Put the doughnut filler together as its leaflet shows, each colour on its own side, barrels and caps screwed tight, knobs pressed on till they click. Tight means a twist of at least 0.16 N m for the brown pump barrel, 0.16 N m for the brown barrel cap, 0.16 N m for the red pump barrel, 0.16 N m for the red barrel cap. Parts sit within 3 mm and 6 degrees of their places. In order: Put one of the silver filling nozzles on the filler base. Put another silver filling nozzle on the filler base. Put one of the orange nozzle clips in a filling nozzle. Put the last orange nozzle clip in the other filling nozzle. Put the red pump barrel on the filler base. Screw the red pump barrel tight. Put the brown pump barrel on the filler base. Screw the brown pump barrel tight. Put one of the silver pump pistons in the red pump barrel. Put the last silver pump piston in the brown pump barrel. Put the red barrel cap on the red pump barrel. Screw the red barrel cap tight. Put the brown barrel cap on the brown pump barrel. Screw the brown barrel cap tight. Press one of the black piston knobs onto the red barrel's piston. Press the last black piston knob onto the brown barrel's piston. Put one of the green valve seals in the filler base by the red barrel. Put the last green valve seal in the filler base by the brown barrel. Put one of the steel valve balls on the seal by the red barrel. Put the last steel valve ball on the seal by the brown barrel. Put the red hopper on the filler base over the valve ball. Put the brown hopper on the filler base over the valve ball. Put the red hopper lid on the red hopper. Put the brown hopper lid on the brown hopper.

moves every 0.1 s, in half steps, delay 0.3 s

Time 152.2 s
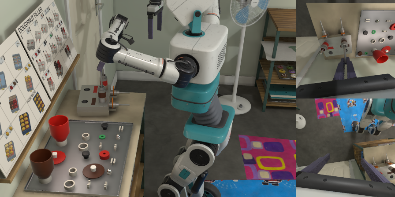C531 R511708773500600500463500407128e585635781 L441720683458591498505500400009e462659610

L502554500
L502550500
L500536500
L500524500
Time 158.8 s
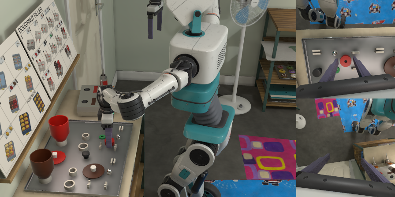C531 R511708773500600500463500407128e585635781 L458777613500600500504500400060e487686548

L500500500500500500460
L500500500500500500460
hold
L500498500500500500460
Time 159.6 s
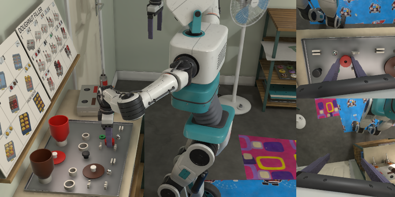C531 R511708773500600500463500407128e585635781 L458777613500600500504500400045e487686548

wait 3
L499478510
L498454524
L495442552
L491438577
L492438590e438474565
L491438594e439468575
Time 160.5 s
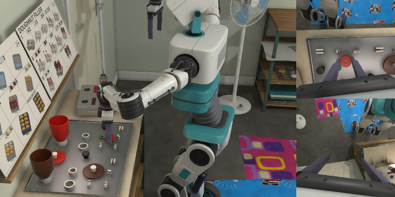C531 R511708773500600500463500407128e585635781 L458772615500600500504500400045e486685549

L492436592e447468575
L492436592e455468574
L492438592
L492438592
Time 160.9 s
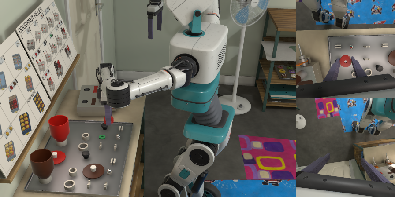C531 R511708773500600500463500407128e585635781 L456758634500600499504499400045e473680562

L492438592
L492436592
L492436592
L492440592e494464590
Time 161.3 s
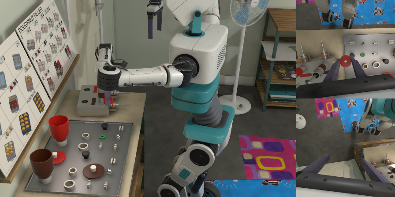C531 R511708773500600500463500407128e585635781 L454744655500600499504499400045e464673581

L489450595e499468596
L483460601e503482603
L478480604e508494607
L474500606e516504610
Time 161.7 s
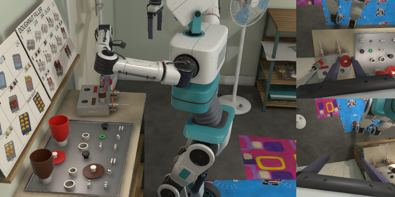C531 R511708773500600500463500407128e585635781 L452730675501600499504499400045e460666601

L471520600e522512607
L470530588
L474526564502500502500
L482518541
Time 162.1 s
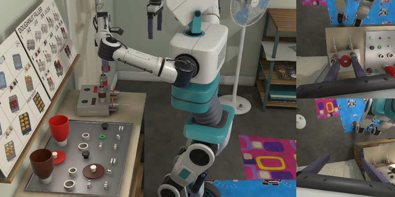C531 R511708773500600500463500407128e585635781 L447725701501600499504499400045e464665632

L490510519
hold
hold
hold
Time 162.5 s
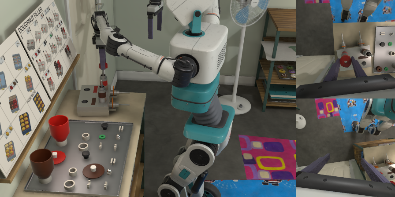C531 R511708773500600500463500407128e585635781 L442730714501600499504499400045e468668644

hold
hold
L500502500
L500508500
L500512500
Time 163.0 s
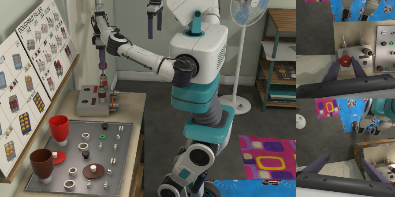C531 R511708773500600500463500407128e585635781 L442730714500600500504500400045e468668644

L498512500
L498510502
L500510502
L502512500
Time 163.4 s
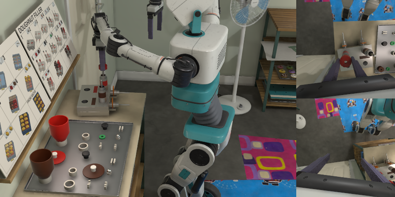C531 R511708773500600500463500407128e585635781 L442732714500600500504500400045e468669644

L500512498
L500510500
L500510502
L500510502
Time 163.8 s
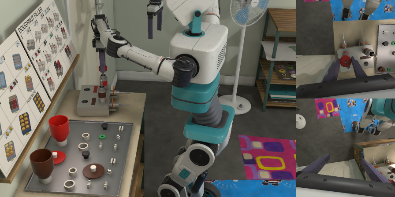C531 R511708773500600500463500407128e585635781 L442735714500600499504499400045e468670644

L500510500
hold
hold
L500500500
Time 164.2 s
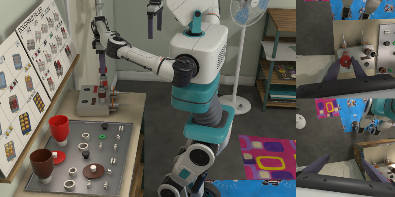C531 R511708773500600500463500407128e585635781 L442737714500600500504500400045e467672644

hold
L500502500
L500506500
L500510500
L500510500
L500510498
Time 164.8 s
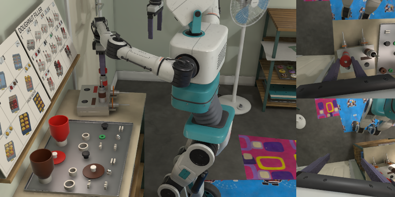C531 R511708773500600500463500407128e585635781 L442738714500600500504500400045e467672644

L500510498
L500510500
L500512502
L500512502
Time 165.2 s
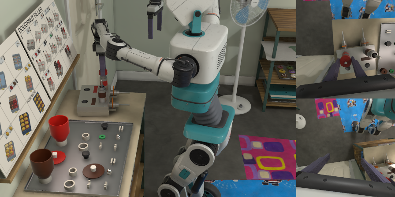C531 R511708773500600500463500407128e585635781 L442740714500600499504499400045e467673644

L500510500
L500514500
L500516500
L500500500
